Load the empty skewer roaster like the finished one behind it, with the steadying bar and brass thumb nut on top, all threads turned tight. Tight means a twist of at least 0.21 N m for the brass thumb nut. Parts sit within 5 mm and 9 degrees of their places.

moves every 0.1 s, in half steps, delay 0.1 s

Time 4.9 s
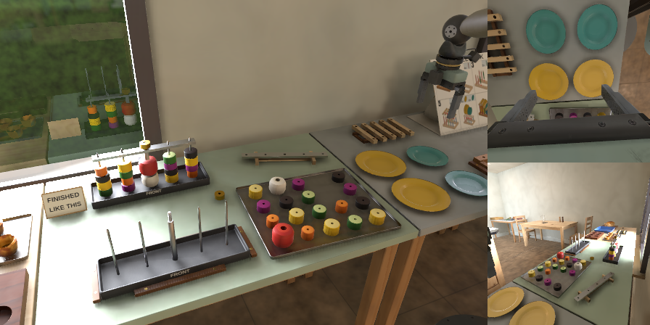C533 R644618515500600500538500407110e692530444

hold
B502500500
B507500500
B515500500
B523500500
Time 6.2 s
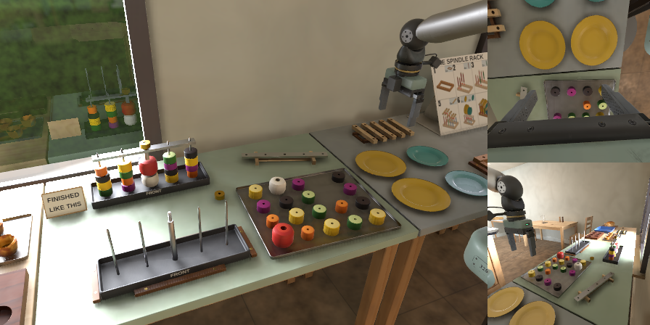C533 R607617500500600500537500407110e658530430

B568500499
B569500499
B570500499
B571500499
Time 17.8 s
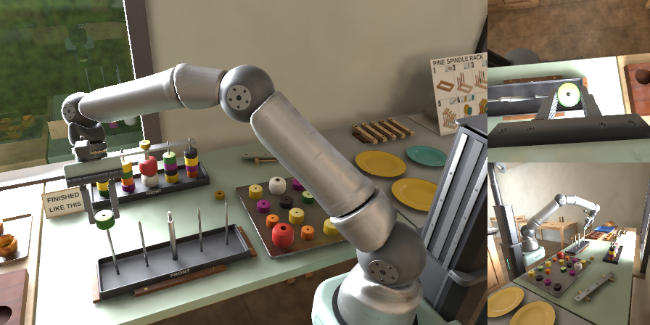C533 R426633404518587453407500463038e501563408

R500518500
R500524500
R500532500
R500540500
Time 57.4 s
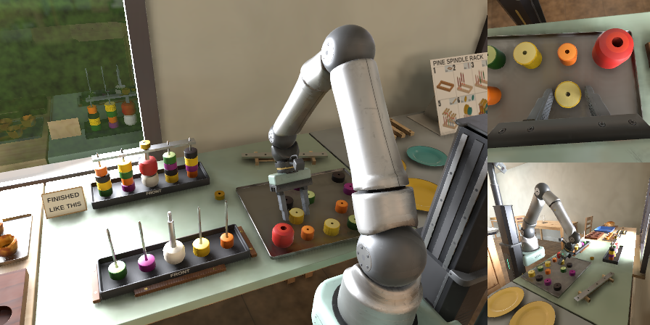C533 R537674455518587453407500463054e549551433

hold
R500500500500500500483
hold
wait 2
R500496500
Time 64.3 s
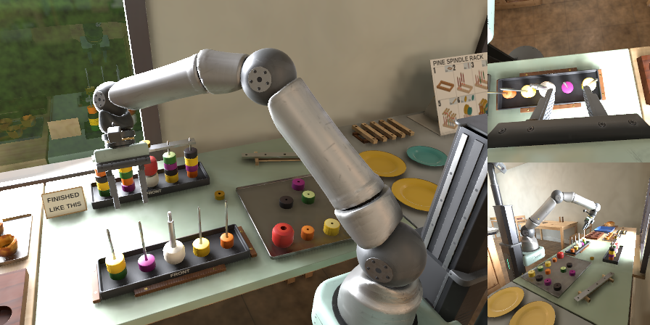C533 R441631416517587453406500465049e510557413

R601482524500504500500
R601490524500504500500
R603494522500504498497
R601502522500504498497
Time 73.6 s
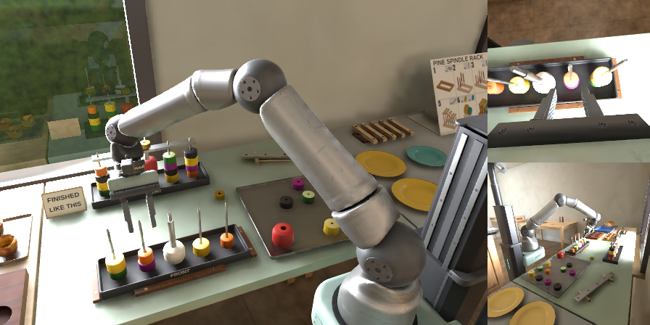C533 R442651420518587454407500463041e508562418

R587494558e554470519
R591504554
R593508554
R595512552
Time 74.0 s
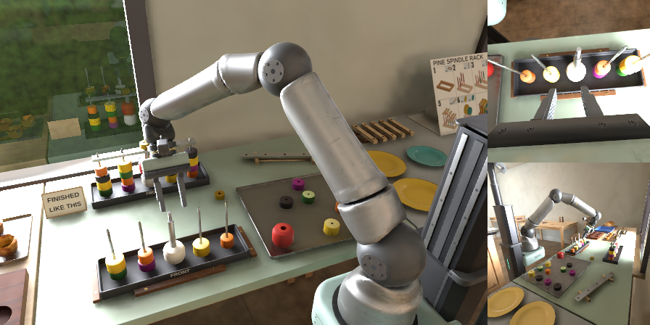C533 R460648433518587454407500463041e520556422

R595512550500500500514
R593512550
R593512550e544490515
R593512552e544492517
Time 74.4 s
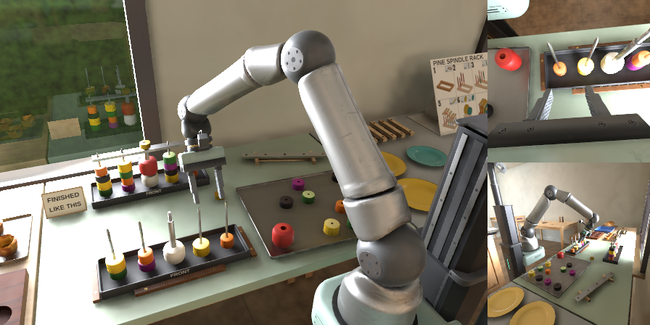C533 R481650445518587453407499464055e530551424

R593512552e540494515
R593512550e536496513
R595512552e536500515
R593512552e536502517
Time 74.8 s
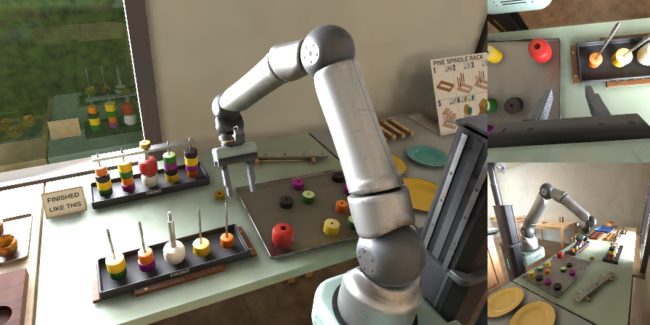C533 R502653456518587453407500464055e540550428

R593514550e534504519
R591516548e533508521
R585520546
R563522534
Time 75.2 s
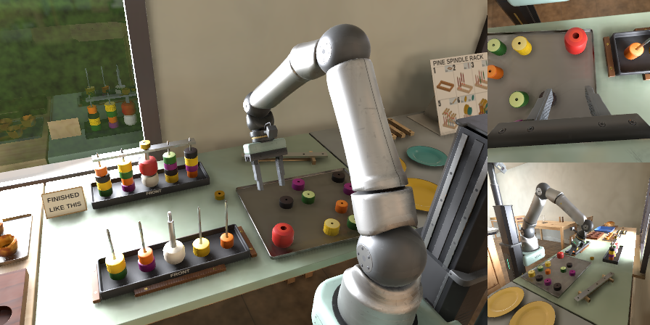C533 R522656467518587453407500464055e548551432

R539522521
R516514510
R504504504
hold
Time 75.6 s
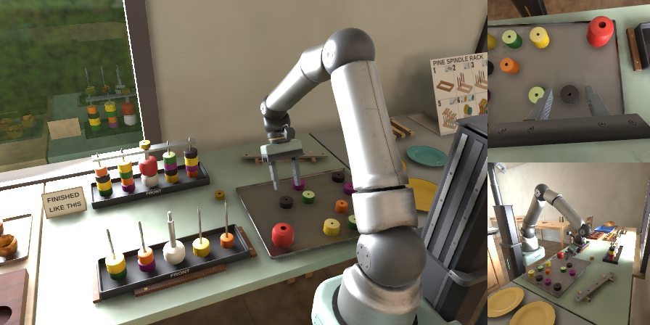C533 R532661472518587453407500464055e551553435

hold
R500520498
R500540498
R500550500
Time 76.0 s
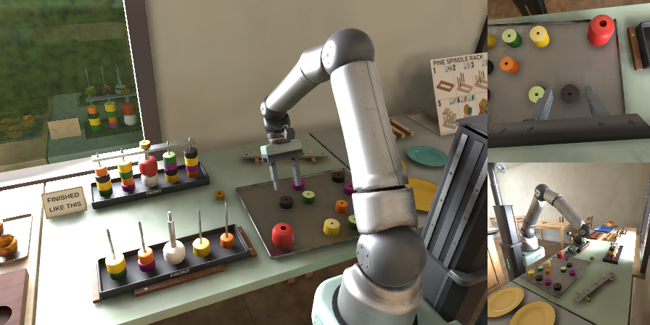C533 R532662472518587454407500463055e550554436

R500552500
R500542502
R500528500
R500512500
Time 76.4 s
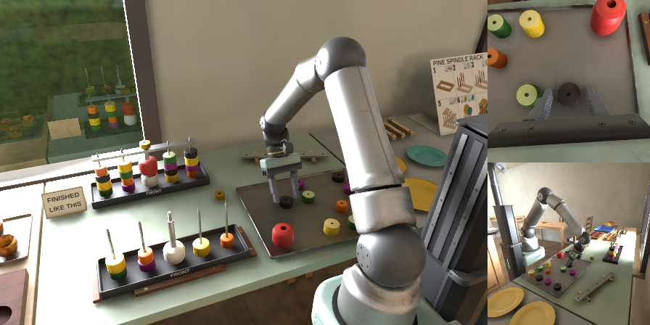C533 R532673472518587453407500463055e549559441

hold
hold
R500500500500500500482
hold
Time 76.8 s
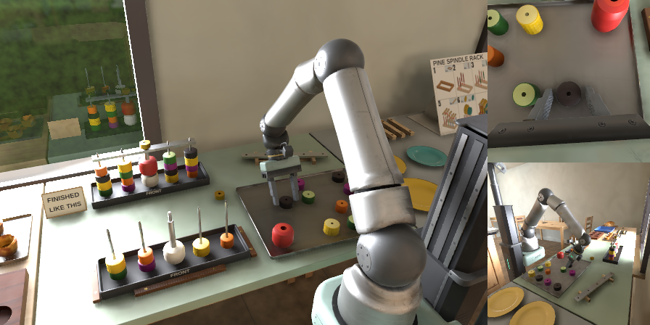C533 R532674472518587454407500463055e548560441

hold
hold
hold
hold
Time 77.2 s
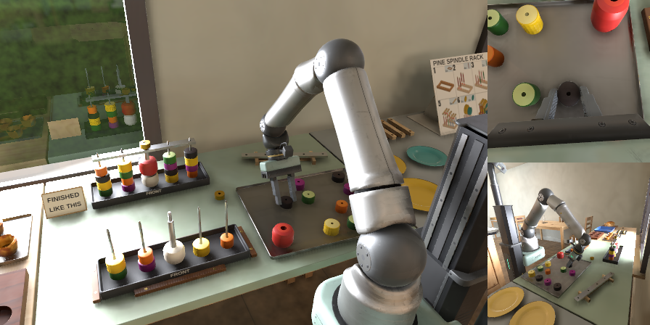C533 R532674472518587453407500463038e548560441

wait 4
R500482500
R498464498e510482486
R486446486e507470474
R469434473e499462460
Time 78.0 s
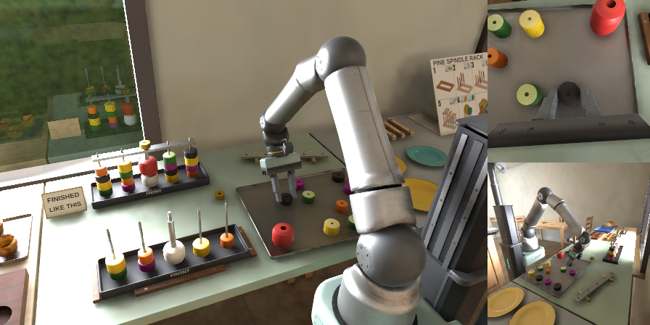C533 R532670472518587454407500463038e549558440

R451434457
R441442449
R435446446
R435448444
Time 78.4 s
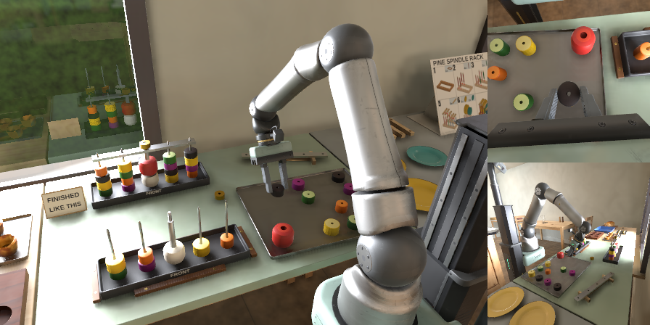C533 R522657464518587454407500463038e547549430

R437448446
R435448446
R435450444
R435452444e491484468
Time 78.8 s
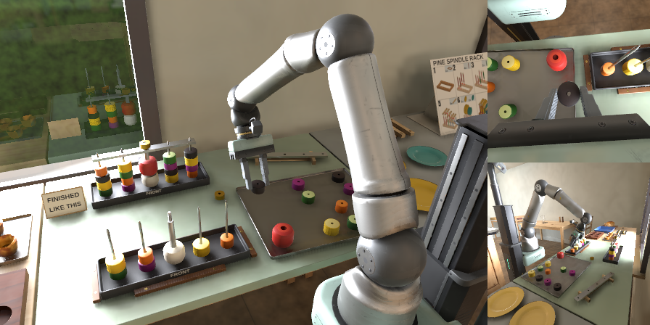C533 R508645452518587454407500463038e544543420

R433454442e491486472
R433456442e487490472
R429460442e483494474
R429468440e480496480
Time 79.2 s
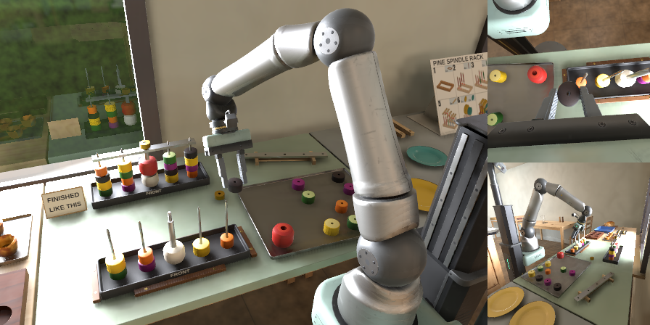C533 R493635439518587454407500463038e541540413

R429484440
R433498444
R453512459
R473520477
